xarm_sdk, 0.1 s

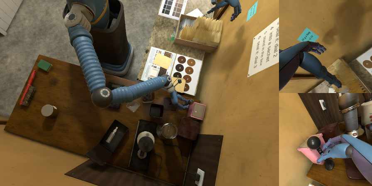R 892 -483 808, 93 2 -37, 2 -100 0, 26, tips 15 21 145, 23 61 141, 6 63 142, -11 65 138. L 874 -13 1158, 0 0 -100, -100 0 0, 116, tips 15 27 139, 23 -111 142, 6 -111 142, -11 -112 137. Camera 600 -772 1982, -5 22 -97, 96 28 1
right.set_servo_cartesian([892.4, -482.9, 808.4, -179.9, -68.0, 1.3])
right.set_gripper_position(190)
right.move_thumb(15.0, 21.3, 144.9)
right.move_index(22.9, 61.2, 141.2)
right.move_middle(5.5, 63.3, 141.6)
right.move_ring(-10.6, 64.7, 137.5)
left.set_servo_cartesian([874.0, -13.2, 1157.7, 179.9, 0.1, -90.0])
left.set_gripper_position(850)
left.move_thumb(15.1, 26.8, 138.8)
left.move_index(23.1, -110.9, 142.2)
left.move_middle(6.0, -110.8, 142.1)
left.move_ring(-10.5, -111.5, 137.5)

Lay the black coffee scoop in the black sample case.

right.set_servo_cartesian([897.6, -483.3, 807.1, -179.9, -68.0, 1.2])
right.set_gripper_position(221)
right.move_thumb(14.6, 18.9, 144.8)
right.move_index(22.9, 64.3, 142.1)
right.move_middle(6.5, 64.0, 142.1)
right.move_ring(-10.6, 65.1, 137.6)
left.set_servo_cartesian([873.8, -13.0, 1158.1, 179.9, 0.1, -90.0])
